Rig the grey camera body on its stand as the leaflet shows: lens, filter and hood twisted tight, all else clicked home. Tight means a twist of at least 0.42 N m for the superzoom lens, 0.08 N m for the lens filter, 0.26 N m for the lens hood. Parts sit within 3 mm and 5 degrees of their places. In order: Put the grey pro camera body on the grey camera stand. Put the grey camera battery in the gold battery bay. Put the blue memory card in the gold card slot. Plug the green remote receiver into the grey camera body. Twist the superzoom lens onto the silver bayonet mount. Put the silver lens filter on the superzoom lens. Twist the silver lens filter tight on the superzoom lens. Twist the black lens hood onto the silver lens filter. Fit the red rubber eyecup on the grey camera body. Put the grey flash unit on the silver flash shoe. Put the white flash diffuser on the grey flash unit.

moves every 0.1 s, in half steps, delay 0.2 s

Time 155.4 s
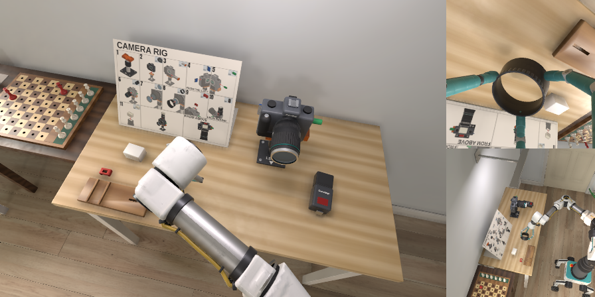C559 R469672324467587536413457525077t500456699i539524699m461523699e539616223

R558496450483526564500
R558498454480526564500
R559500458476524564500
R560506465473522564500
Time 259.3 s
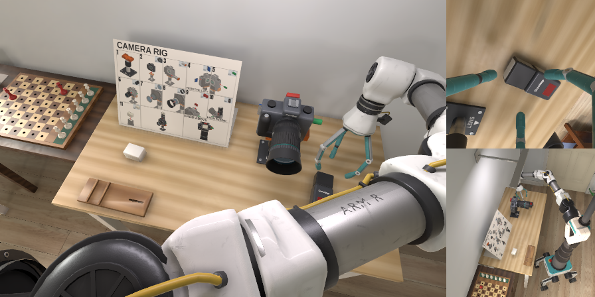C559 R588672334489595470470468410082t500452700i541523699m459524700e570567277

R495496496
hold
R497500495
R492518488502498499500
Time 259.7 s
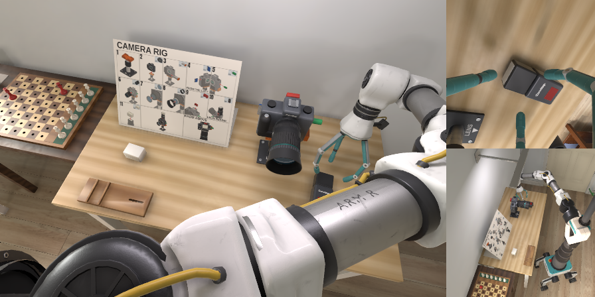C559 R588674334489595470469468410082t500452700i541523699m459524700e570567277

R488538482501496497500
R487554477
R489558476501498497500
R491550479
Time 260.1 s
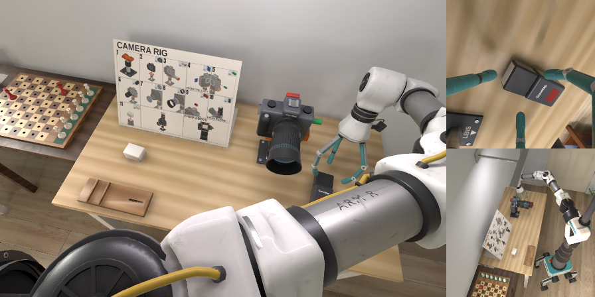C559 R587678332490595470470469410082t500452700i541523699m459524700e569568277

R493534483
R495518489
hold
hold
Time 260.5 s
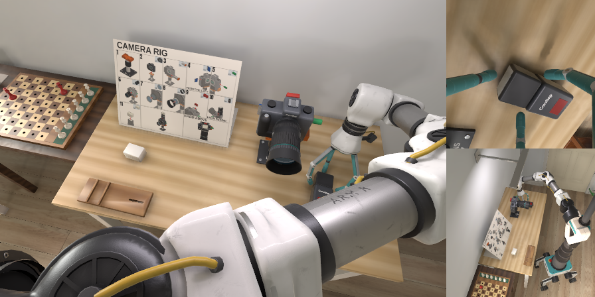C559 R586687330491595470470469410082t500452700i541523699m459524700e569569278

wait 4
R498494497
hold
hold
hold
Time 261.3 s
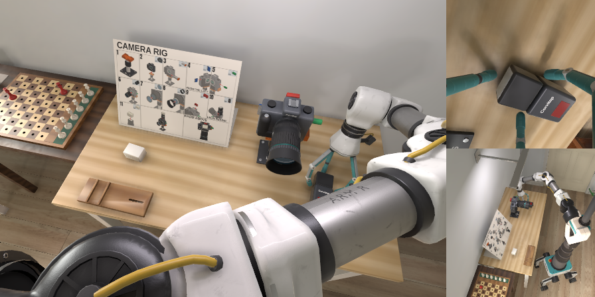C559 R586688330491595471470469410082t500452700i541523699m459524700e569569278

Rt500503500i497499500m502499500
Rt500508500i493496500m507496500
Rt500512500i489494500m510494500
Rt500512500i490494500m510494500
Rt500512500i490494500m511494500
Rt500507498i491495498m510495498
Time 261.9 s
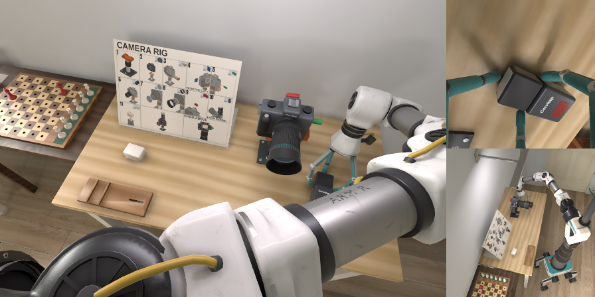C559 R586688330491595471470469410064t500463700i533519700m466519700e569569278

Rt500521494i471484491m528485491
Rt500536487i454474480m545474480
R495492496t500539486i449472477m550472477
R495472496t500537487i450472476
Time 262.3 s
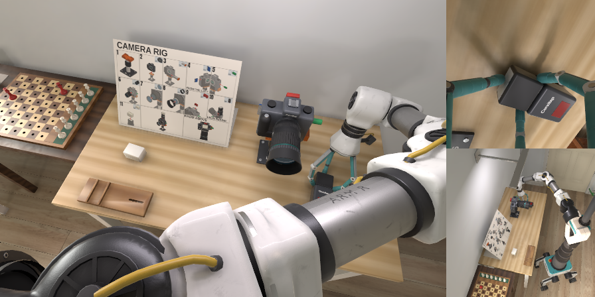C559 R586688330491595471470469410054t500468698i530517699m470517699e569569278

R497454495t500535488i450472476
R497450495m550472477
R498458497
R498472497
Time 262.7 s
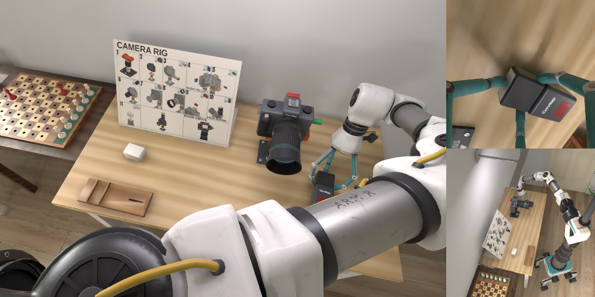C559 R586683330491595471470470410053t500470697i530517699m470517699e570568274

hold
hold
hold
R487444499512500497500t500534489i449472476m550473477
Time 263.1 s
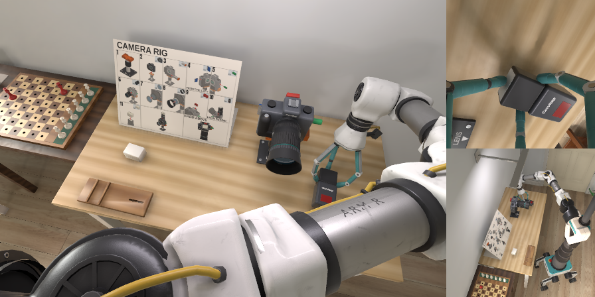C559 R586680330491595471470470410053t500470697i530517699m470517699e571568273

R478392503526498492500e528484402
R472348504538498489500
R469340504544498487500
R466342511546500486500
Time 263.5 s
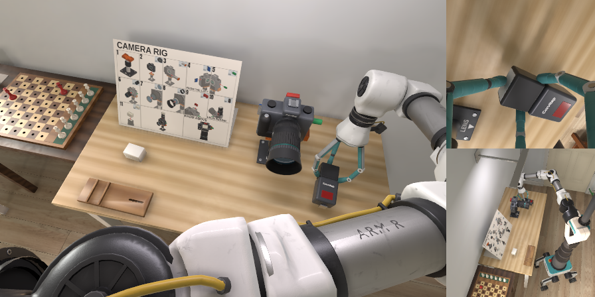C559 R584667331495598483470483406053t500470697i530517699m470517699e574566258

R464344514550500486500i448473476m551474477e503508385
R465346516552498485500
R463350517555498485500
R458354520557498484500e489518411
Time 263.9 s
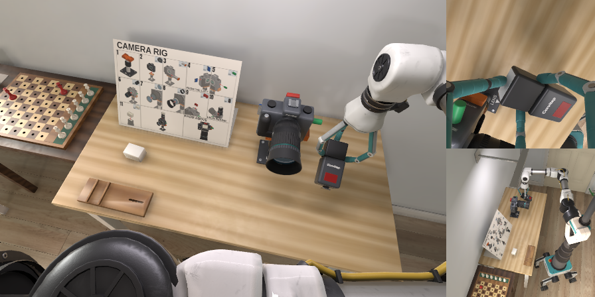C559 R579640336505599513470514406053t500471697i530517699m470518699e575566236

R454356525558498483500e487526420
R452360529561496483500e485534433
R450364533563496482500e484538443
R446372541565496483500e485542455
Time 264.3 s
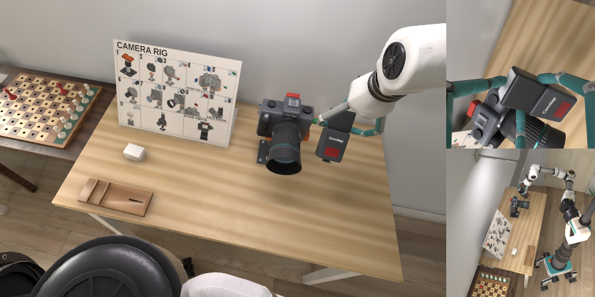C559 R571612344516585551476553419053t500471697i530517699m470518699e573569222

R441382552567496482500e487544466
R432408567570494482500t500532490i447473475m552474476e489546483
R426440580568492483500e491554501
R427502585556490487500e496554512
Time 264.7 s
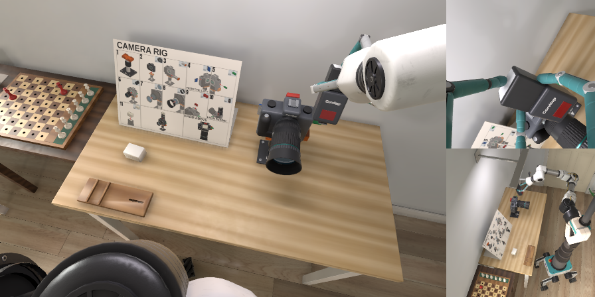C559 R564593354522560577484580442053t500471697i530517699m470518699e570576216

R436552577542488491500e493554519
R452568539526490495500
R468552499
R482526481
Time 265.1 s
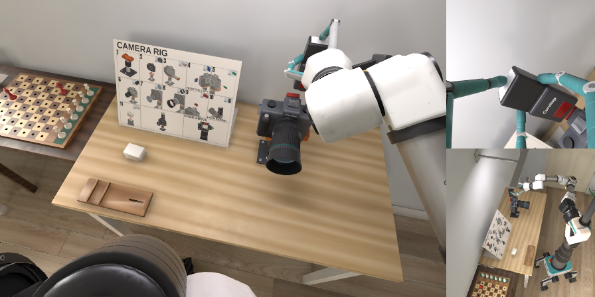C559 R553596368520534592493594466053t500471697i530518699m470518699e569585219

R491510482
hold
Ri447474475
hold
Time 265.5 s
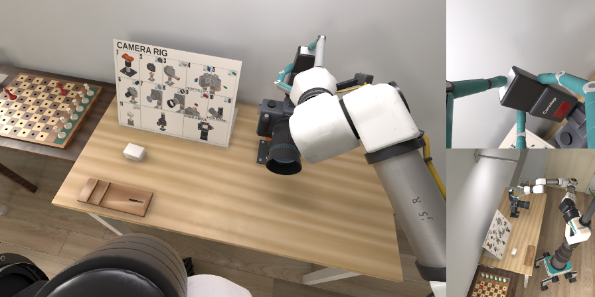C559 R551599365519533593493595468053t500471697i530518699m470518699e568587215

hold
hold
R497496499502500499500i446474475m553475476
R498498501
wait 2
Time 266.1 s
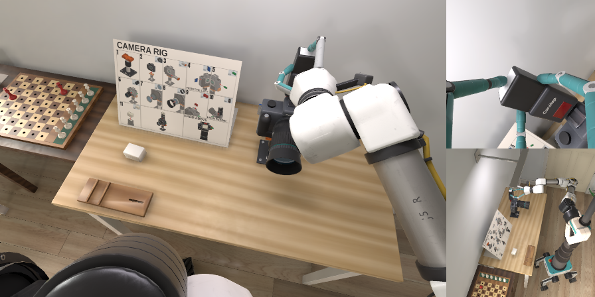C559 R551599366519532593493595468053t500471697i530518699m470518699e568588215

Rt500530491m553474475
hold
hold
R493498486
R491500475503500501500i445475474m553475475
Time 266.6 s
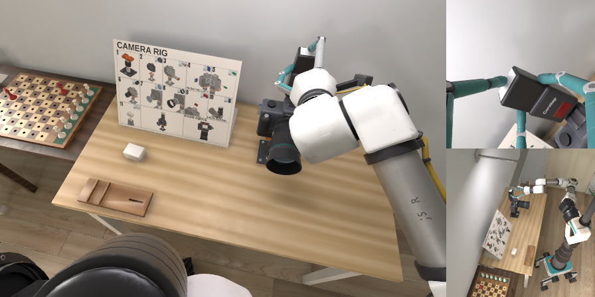C559 R551600366519532593493595468053t500471697i530518699m470518699e568588215

R490500471
R493498476
hold
R496498493
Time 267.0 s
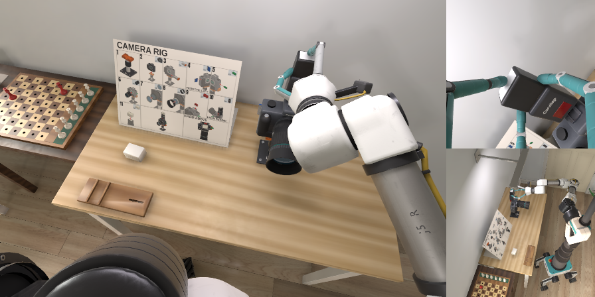C559 R550600362519531593493595470053t500471697i530519699m470519699e566589211

hold
hold
Rt500529492
R496498498
R498498508
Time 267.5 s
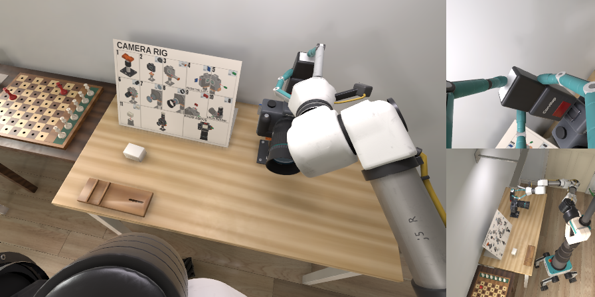C559 R550600362519530593493595471053t500471697i530519699m470519699e565589210

R501498519
Rt500528492m554475474
hold
R498496501
hold
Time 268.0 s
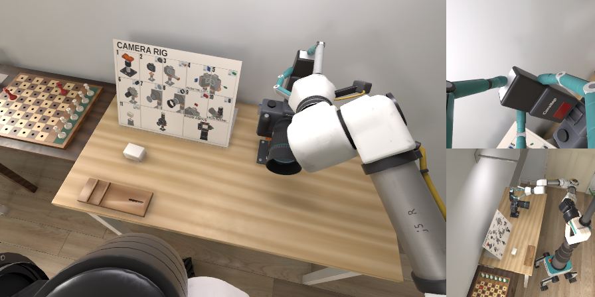C559 R551600364519531593493595470053t500471698i530518699m470519699e567589213

hold
hold
R499492496
R500490493
R499492491
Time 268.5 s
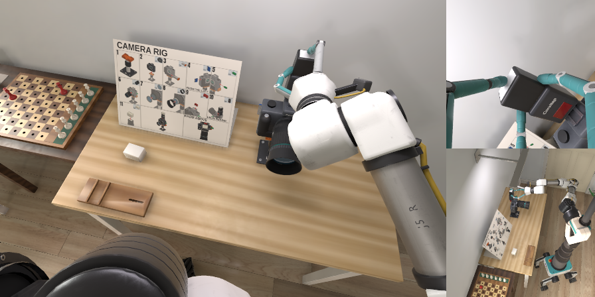C559 R551600364519531593493595469053t500471698i530518699m470519699e567588213

R496496493
R494500494
Rt500527493i445475474m555476474
R495500496
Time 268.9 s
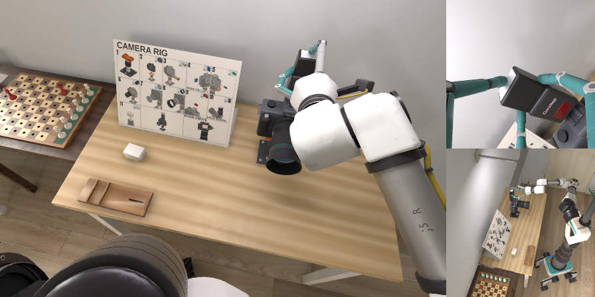C559 R551600363519531593493595469053t500471698i530518699m470519699e566588212

R495500496
R495502496
R494500494
R494496492
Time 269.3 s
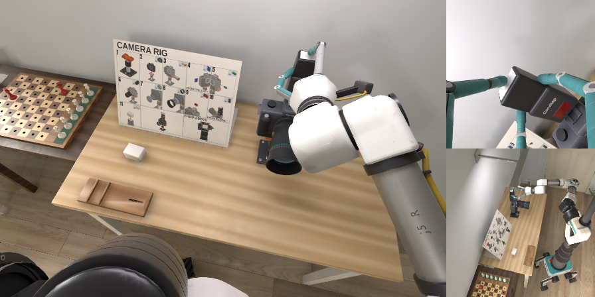C559 R551600363519531593493595470053t500471698i530518699m470519699e566589211

R496494491
hold
R497496495
hold
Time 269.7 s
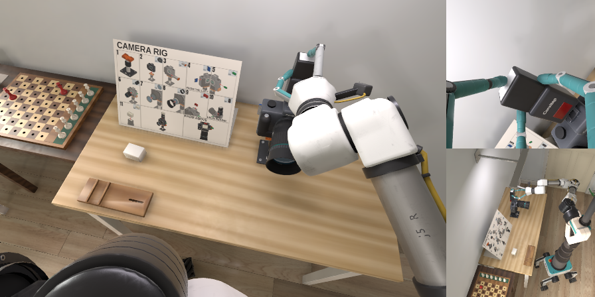C559 R550600362519531593493595469053t500471698i530519699m470519699e566589210

R496496498
Rt500526493i445476474
R495496496
R494496484
R491494472499498498500
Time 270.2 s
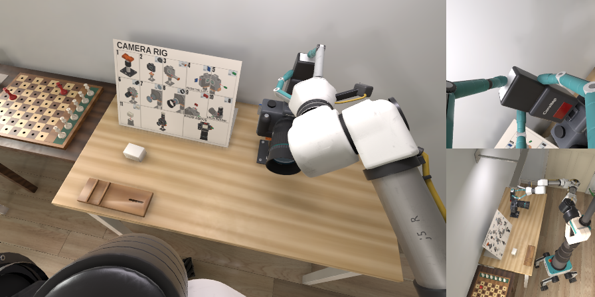C559 R550600361519531593493595470053t500471698i530519699m470519699e566589210

R493494471496498501500
R494492480489500502500
R496492491485500503500
R493492493483500504500
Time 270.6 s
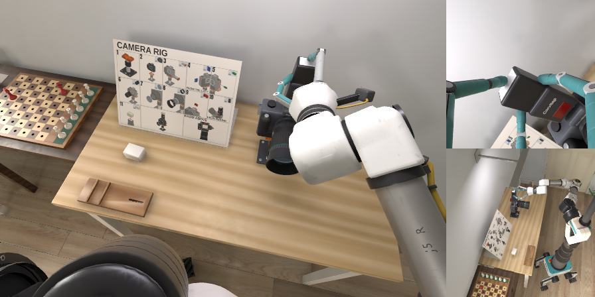C559 R550600358519534592493594467053t500472698i530519699m470519699e565587206

R493492490485500503500
R493492490488500503500t500525493i445475472m556477473
R493494490491500501500
hold
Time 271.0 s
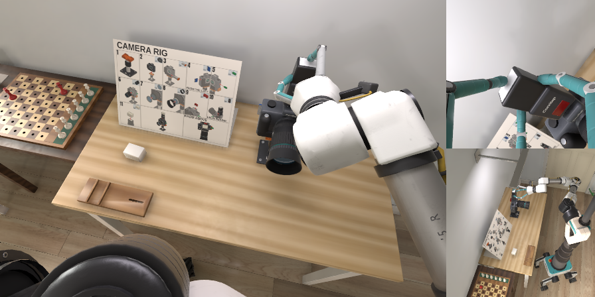C559 R550600358518540590492592461053t500472698i530519699m470519699e567583209

hold
R494498492503500498500t500518496i457480483m543480483
R496500493511500498500t500506499i484493496m516494496
R496500493511500498500t500499500i501500500m500501500
